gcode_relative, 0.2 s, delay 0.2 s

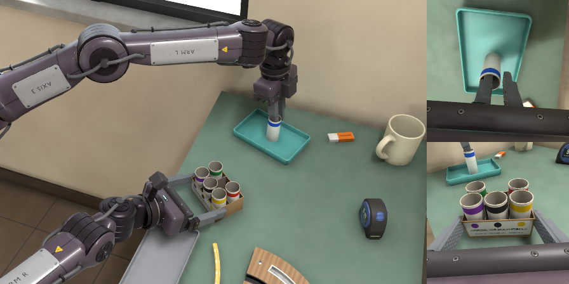R 495 419 35, 43 84 -34, 89 -46 0, 101. L 543 686 64, 17 -4 -99, 18 98 -1, 15. Camera 795 -138 855, -31 62 -72, 88 47 2

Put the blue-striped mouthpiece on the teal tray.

T1 G91 G1 X0.0 Y0.0 Z0.0 A0.0 B0.0 C0.0 S98.0
T2 G91 G1 X-1.4 Y0.2 Z5.3 A0.0 B0.0 C0.0 S14.3
